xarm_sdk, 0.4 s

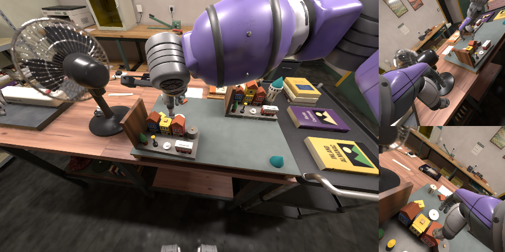R 471 53 181, 2 3 -100, 100 -3 2, 50, tips 15 14 124, 24 79 126, 6 79 125, -10 40 66. L 330 431 283, 0 0 -100, -87 49 0, 29, tips 15 -24 124, 24 -68 125, 6 -70 125, -10 -40 66. Base. Head 0 49. Camera 141 0 465, 66 0 -75, 0 -100 0
right.set_servo_cartesian([470.6, 53.1, 180.7, 178.6, -1.7, 88.4])
right.set_gripper_position(442)
right.move_thumb(15.3, 14.2, 124.1)
right.move_index(23.7, 78.8, 125.6)
right.move_middle(6.1, 79.3, 125.4)
right.move_ring(-9.8, 40.2, 66.0)
left.set_servo_cartesian([330.5, 430.7, 282.9, -179.9, 0.1, -119.1])
left.set_gripper_position(261)
left.move_thumb(15.1, -24.5, 124.4)
left.move_index(23.6, -68.3, 125.3)
left.move_middle(6.0, -69.5, 125.5)
left.move_ring(-9.8, -40.0, 65.9)
base.move(0.0, 0.0, 0.0)
head.move(-0.1, 48.6)

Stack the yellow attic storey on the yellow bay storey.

right.set_servo_cartesian([495.3, 77.5, 179.8, 179.2, -1.2, 103.4])
right.set_gripper_position(445)
right.move_thumb(15.3, 14.3, 124.1)
right.move_index(23.7, 78.7, 125.6)
right.move_middle(6.1, 79.4, 125.3)
right.move_ring(-9.8, 40.2, 66.2)
left.set_servo_cartesian([330.6, 430.5, 282.5, -179.9, 0.1, -119.1])
left.set_gripper_position(260)
left.move_thumb(14.9, -24.2, 124.4)
left.move_index(24.0, -68.6, 125.3)
left.move_middle(5.9, -70.3, 125.5)
left.move_ring(-9.8, -40.0, 66.0)
